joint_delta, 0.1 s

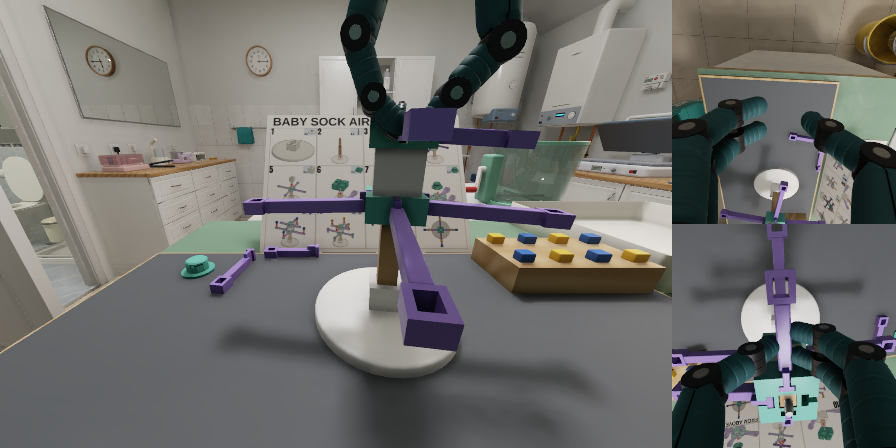R joints 110 52 -68 113 109 -92 5, 371 -53 227, 0 5 -100, 13 99 5, 6, tips 0 -12 145, 12 11 146, -12 11 146. L joints 122 90 -89 94 -67 103 31, 432 379 312, 0 1 -100, 100 0 0, 28, tips 0 23 145, 12 -22 146, -12 -22 147. Torso joints 470. Base. Head 0 20. Camera 201 0 210, 94 0 -34, 0 -100 0

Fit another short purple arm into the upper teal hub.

R497500499503496503501494t500521489i500483492m500482491 L500500500500500500500501t500499500i500500500m500501500 B500500500
